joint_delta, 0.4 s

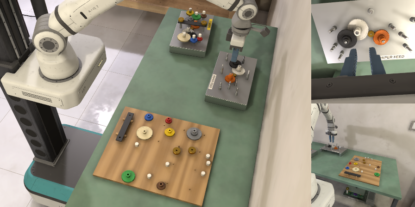R joints -21 50 68 0 61 21, 691 247 977, 0 1 -100, 0 -100 -1, 22. Torso joints 545. Base. Camera 714 -822 1893, -20 62 -76, 95 31 0

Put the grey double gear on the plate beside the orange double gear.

R582429645500428418500
